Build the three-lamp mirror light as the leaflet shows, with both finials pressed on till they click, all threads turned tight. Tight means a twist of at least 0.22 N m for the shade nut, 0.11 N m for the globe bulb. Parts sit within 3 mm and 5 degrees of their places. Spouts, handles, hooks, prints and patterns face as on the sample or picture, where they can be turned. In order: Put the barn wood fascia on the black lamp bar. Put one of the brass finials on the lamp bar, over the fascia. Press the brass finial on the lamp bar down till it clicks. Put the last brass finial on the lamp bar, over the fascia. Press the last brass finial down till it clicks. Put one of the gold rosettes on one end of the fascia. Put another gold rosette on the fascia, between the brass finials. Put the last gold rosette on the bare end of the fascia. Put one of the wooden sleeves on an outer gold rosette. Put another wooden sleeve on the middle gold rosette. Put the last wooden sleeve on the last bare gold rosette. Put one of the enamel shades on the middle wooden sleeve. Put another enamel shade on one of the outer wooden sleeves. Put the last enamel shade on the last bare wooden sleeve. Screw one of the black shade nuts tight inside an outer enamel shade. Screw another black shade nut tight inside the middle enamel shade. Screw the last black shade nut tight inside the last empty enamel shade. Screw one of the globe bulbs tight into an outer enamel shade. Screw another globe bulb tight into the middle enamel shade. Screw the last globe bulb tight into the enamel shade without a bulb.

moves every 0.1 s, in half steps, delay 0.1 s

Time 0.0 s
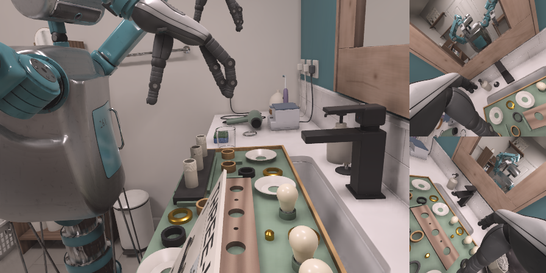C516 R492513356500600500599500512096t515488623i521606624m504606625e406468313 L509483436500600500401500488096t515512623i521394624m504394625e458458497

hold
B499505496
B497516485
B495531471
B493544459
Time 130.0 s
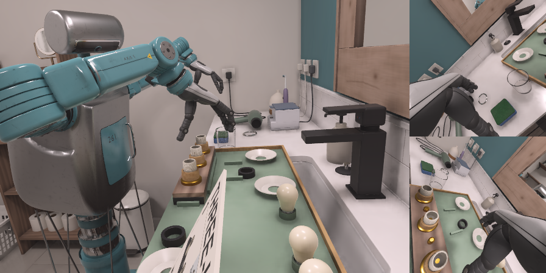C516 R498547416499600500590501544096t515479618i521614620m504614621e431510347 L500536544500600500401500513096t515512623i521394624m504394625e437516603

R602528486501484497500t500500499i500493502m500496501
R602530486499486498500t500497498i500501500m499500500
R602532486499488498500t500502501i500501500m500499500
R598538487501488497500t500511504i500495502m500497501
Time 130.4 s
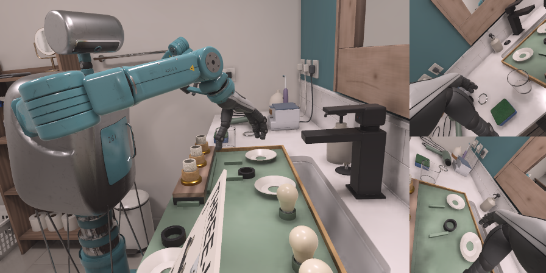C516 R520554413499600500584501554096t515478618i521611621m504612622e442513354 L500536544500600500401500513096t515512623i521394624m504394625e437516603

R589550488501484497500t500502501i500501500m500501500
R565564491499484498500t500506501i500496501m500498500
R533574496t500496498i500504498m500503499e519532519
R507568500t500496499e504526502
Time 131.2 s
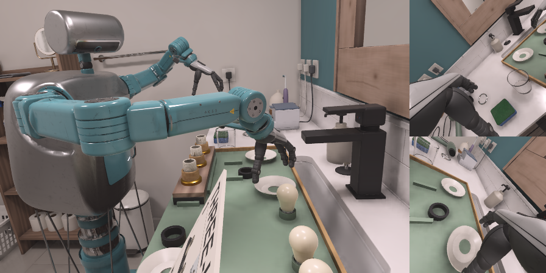C516 R536575410500600500578500562096t515481619i521612620m504613621e454524364 L500536544500600500401500513096t515512623i521394624m504394625e437516603

hold
R500500500
R500506500500498500500
R499516503
R498530504
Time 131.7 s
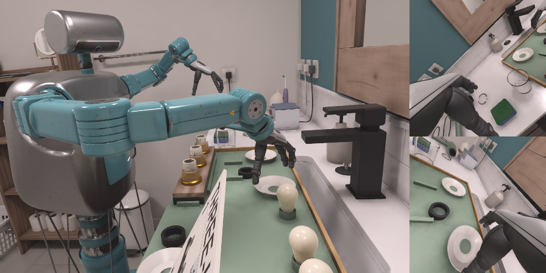C516 R536576410500600500578500563096t515481619i521612620m504613621e454525364 L500536544500600500401500513096t515512623i521394624m504394625e437516603

R499540503
R501540502
R500530500
R498516501
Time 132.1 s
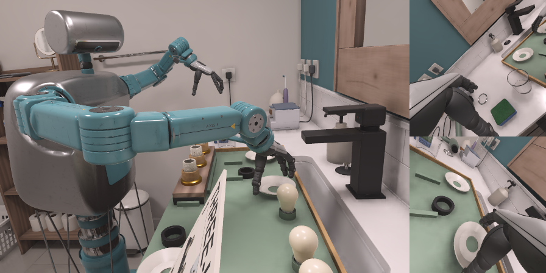C516 R536583411500600500578500563096t515481619i521612620m504613621e454528364 L500536544500600500401500513096t515512623i521394624m504394625e437516603

R500506500
R500502500
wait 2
Rt501507503
Rt501511504
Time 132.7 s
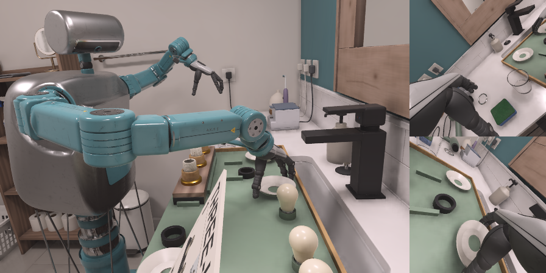C516 R536585411500600500578500563096t515481619i521612620m504613621e454530364 L500536544500600500401500513096t515512623i521394624m504394625e437516603

Rt501505502
Rt502511503
Rt500511503
Rt500511503
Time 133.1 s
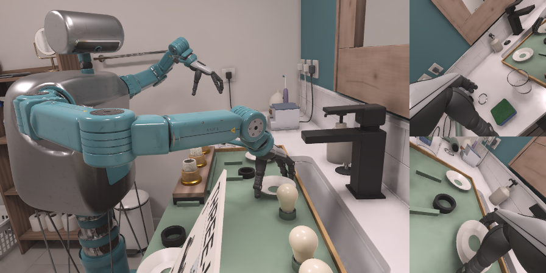C516 R536585411500600500578500563096t516490623i521612620m504613621e454530364 L500536544500600500401500513096t515512623i521394624m504394625e437516603

Rt499511502
Rt499512502
Rt498512502
Rt498512501
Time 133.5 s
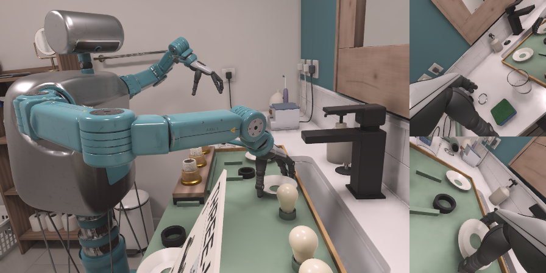C516 R536585411500600500578500563096t516500625i521615619m504615621e454529364 L500536544500600500401500513096t515512623i521394624m504394625e437516603

Rt499512501
Rt500512501m500496501
R500498500i500495502
R500488500
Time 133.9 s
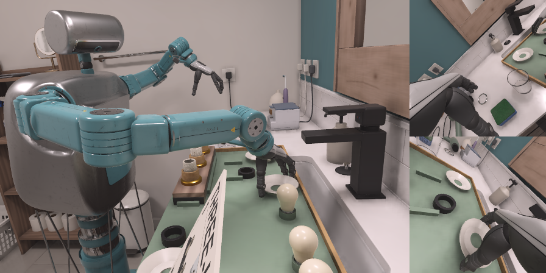C516 R536585411500600500578500563096t514503626i522617618m504617620e454529364 L500536544500600500401500513096t515512623i521394624m504394625e437516603

R500474500
R500446500
R500424500e498462497
R498410501e499454498
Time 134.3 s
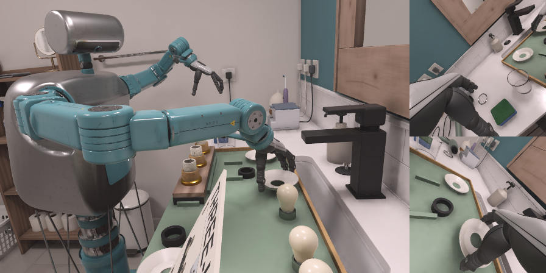C516 R536579411500600500578500563096t515503626i522616618m504617620e454527364 L500536544500600500401500513096t515512623i521394624m504394625e437516603

R491408505e496454498
R464424525501500502500e484462486
R435448543e473468475
R418468553e468474471
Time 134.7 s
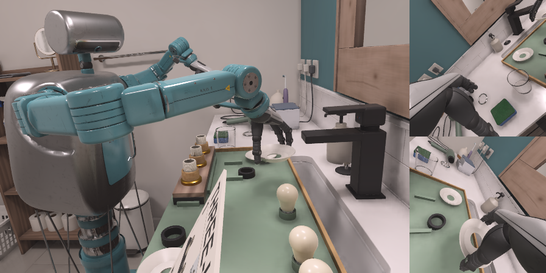C516 R533561413500600500578500563096t515503626i522616618m504617620e453518363 L500536544500600500401500513096t515512623i521394624m504394625e437516603

R413476556
R412482559
R414484558
R412484559
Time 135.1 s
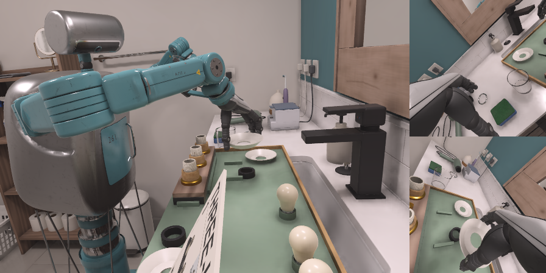C516 R515555425500600500578500563096t515503626i522616618m504617620e447513357 L500536544500600500401500513096t515512623i521394624m504394625e437516603

R411484557e492478498
R411488557e495472503
R413494556
R425510551
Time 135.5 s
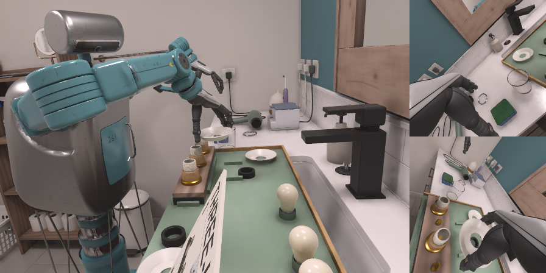C516 R496552437500600500578500563096t515503626i522616618m504617620e445509357 L500536544500600500401500513096t515512623i521394624m504394625e437515603

R444528539
R469534522501502502500
R488528507
R497516499
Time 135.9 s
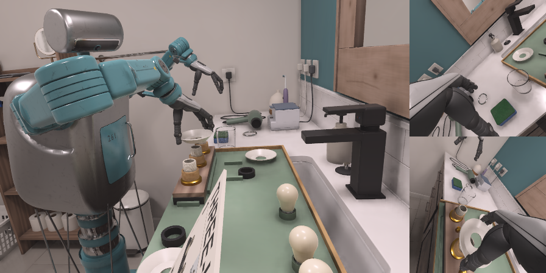C516 R484556446500600500578500562096t515503626i522616618m504617620e447508359 L500536544500600500401500513096t515512623i521394624m504394625e437515603

R502506499
hold
hold
R499506498
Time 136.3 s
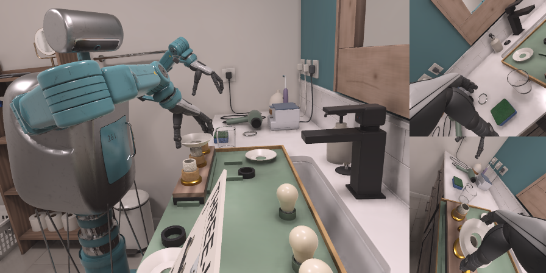C516 R483559446500600500578500562096t515503626i522616618m504617620e447510359 L500536544500600500401500513096t515512623i521394624m504394625e437515603

R497512499
R498516501
R498518501
R500524500
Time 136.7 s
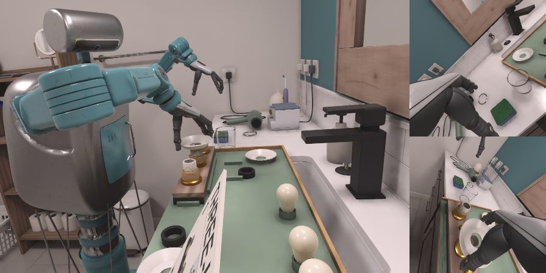C516 R483561445500600500578500562096t515503626i522616618m504617620e447511359 L500536544500600500401500513096t515512623i521394624m504394625e437515603

R500528500
R500526500
R500518500
R500510500
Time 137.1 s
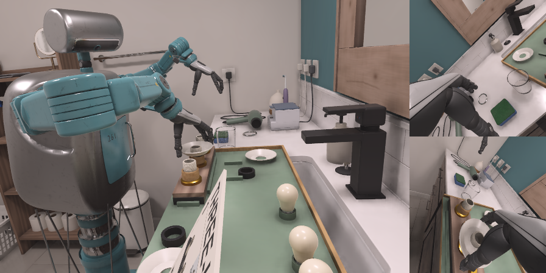C516 R483566446500600500578500562096t515503626i522616618m504617620e448514359 L500536544500600500401500513096t515512623i521394624m504394625e437515603

hold
hold
hold
R500500500500498500500t500505501i500498501m500498501
Rt500499500i500500501m500500501
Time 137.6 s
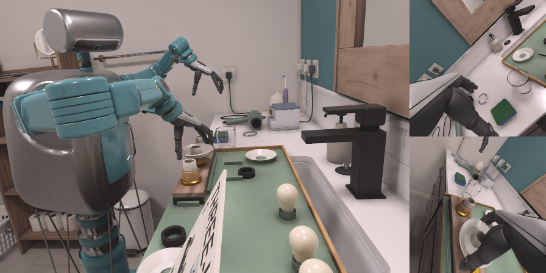C516 R483567446500600500578500562096t515503626i522616618m504617620e448515359 L500536544500600500401500513096t515512623i521394624m504394625e437515603

R500500500500498500500i500501499m500501499
Rt500499500i500501498m500501498
Rt500499500i500502498m500502498
Rt500498500i500503498m500503498
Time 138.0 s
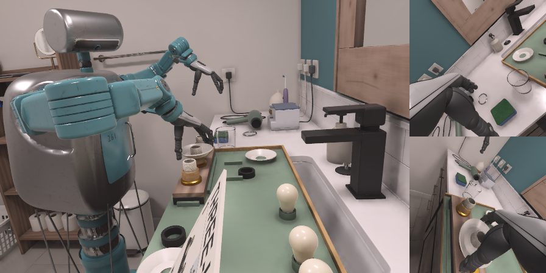C516 R483567446500600500578500563096t514501626i522618617m504618619e448515358 L500536544500600500401500513096t515512623i521394624m504394625e437515603

R500498500t500488496i500507494m500507494
R503498501t500480491i499506495
R505496504t499480491i499502498m500502497
R506494506i500498502m500498501
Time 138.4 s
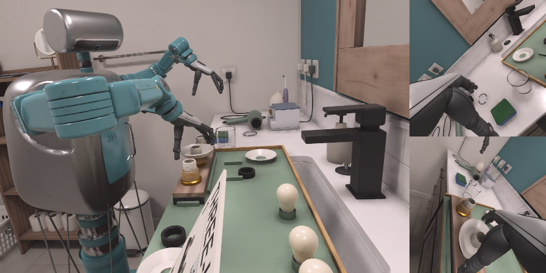C516 R483567446500600500578500563096t515490623i522624612m504624614e448515358 L500536544500600500401500513096t515512623i521394624m504394625e437515603

R505488504t501494497i500496503m500496503
R504482502t501497499i500496504m500496504
R501476502i500496503m500496503
R501472502
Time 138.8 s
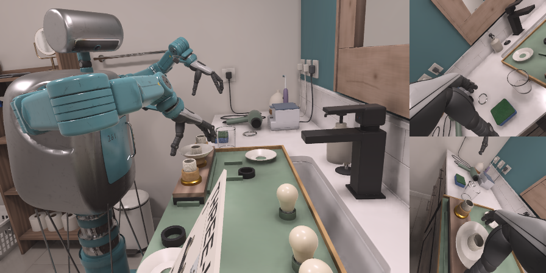C516 R484565446500600500578500563096t515476616i521621615m504621616e449514359 L500536544500600500401500513096t515512623i521394624m504394625e437515603

R501460502500502500500
R504452502500506500500e498468504
R521458508500518500500e511466521
R541470517500530500500e526474535
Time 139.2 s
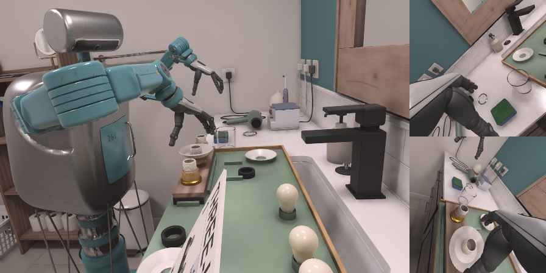C516 R485557447500600500579500562096t515476616i521618617m504619618e448509360 L500536544500600500401500513096t515512623i521394624m504394625e437515603

R566484527500532500500e539480551
R585494535500530500500
R594502538499530498500
R594510538499530498500
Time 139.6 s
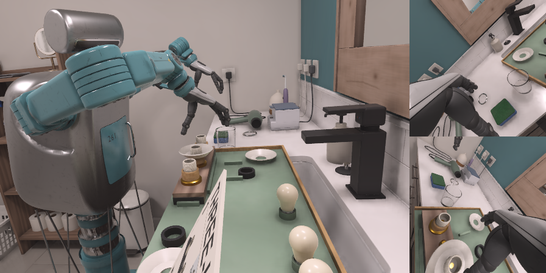C516 R498552452499600500590500543096t515476616i521618617m504619618e456504370 L500536544500600500401500513096t515512623i521394624m504394625e437515603

R597512539501532497500
R597512539501532497500
R597512539499530498500e534508589
R594514538500528500500e529510593
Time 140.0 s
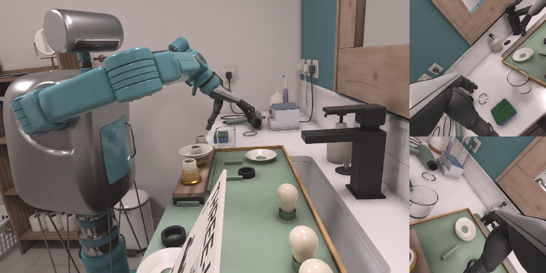C516 R518554460500600500598500521096t515476616i521618617m504619618e465506387 L500536544500600500401500513096t515512623i521394624m504394625e437515603

R588520535501530497500e523512594
R577528530501532497500
R552538520499528498500
R525548510499522498500
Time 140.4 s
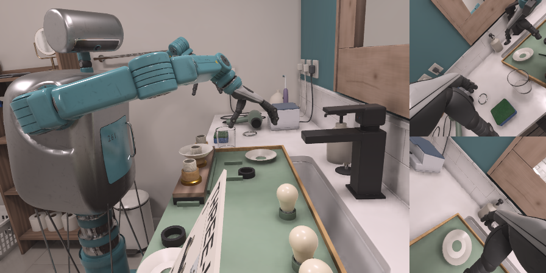C516 R536558468499600500600501499096t515476616i521618617m504619618e470508407 L500536544500600500401500513096t515512623i521394624m504394625e437515603

R508560502501514497500
R503566498
R500556500e503540498
R500536500e503534498
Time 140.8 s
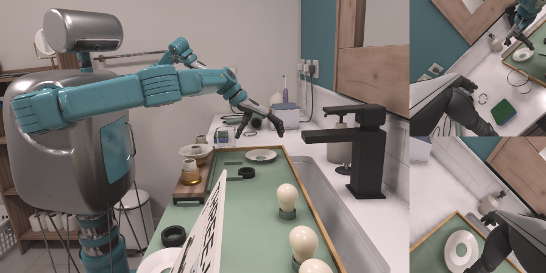C516 R540570469500600500599500488096t515476616i521618617m504619618e471515413 L500536544500600500401500513096t515512623i521394624m504394625e437515603

R500518500
R500506500
hold
hold
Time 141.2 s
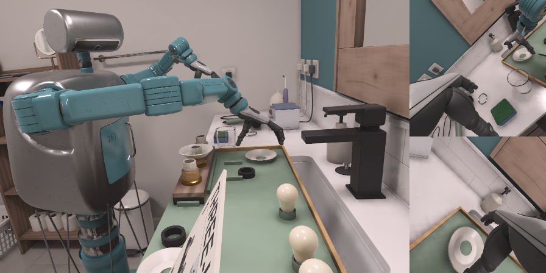C516 R540575469500600500599500488096t515476616i521618617m504619618e472520412 L500536544500600500401500513096t515512623i521394624m504394625e437515603

R500506500t500502501i500495503m500495503
R500512500498500501500t500503501
R500516500t500503502i500496503m500496503
R500520500t500503501e500520500
R500528500t500501500m500499500e499530498
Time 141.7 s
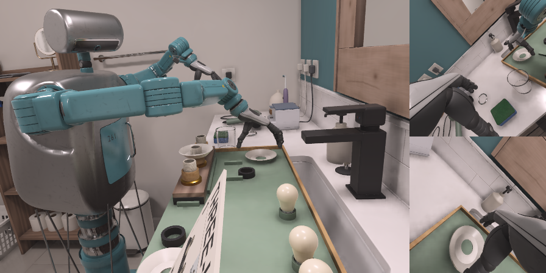C516 R540577469500600500599500488096t515478618i521614620m504614621e472521413 L500536544500600500401500513096t515512623i521394624m504394625e437515603

R501534497t500504502i500495502m500497501e500530500
R500530500t500500501i500499500m500499500e498526501
R500524500t500502501i500497501m500499501e498522501
R500512500t500499500i500502499m500501500
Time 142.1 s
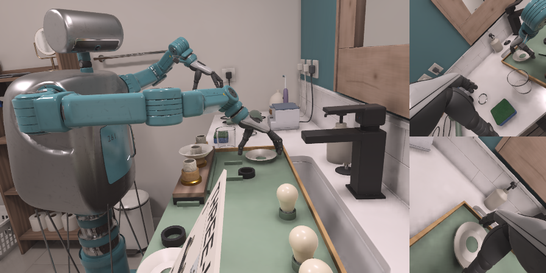C516 R540583469500600500599500488096t515481619i521611621m504612622e472527413 L500536544500600500401500513096t515512623i521394624m504394625e437515603

hold
R500500500
hold
Rt500504502
Rt501511504
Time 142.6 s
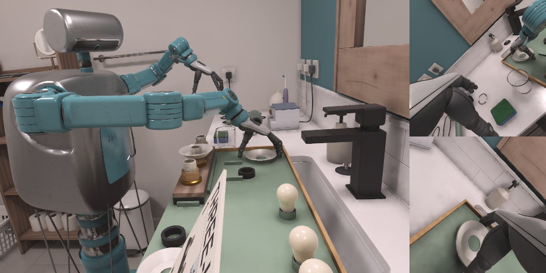C516 R540585469500600500599500488096t515480619i521612620m504613622e471528413 L500536544500600500401500513096t515512623i521394624m504394625e437515603

Rt501506502
Rt502511504
Rt501511504
Rt500511503
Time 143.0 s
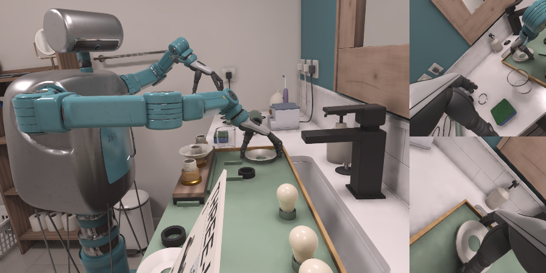C516 R540585469500600500599500488096t516489623i521612620m504613622e471528413 L500536544500600500401500513096t515512623i521394624m504394625e437515603

Rt500515503
Rt500513502
Rt500510502i500497501
Rt500507501i499495502m500498500
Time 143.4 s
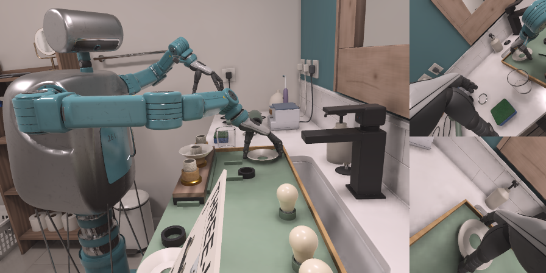C516 R540585469500600500599500488096t516499626i521615619m504614621e471528413 L500536544500600500401500513096t515512623i521394624m504394625e437515603

hold
hold
R500488500i500495502
R500472500
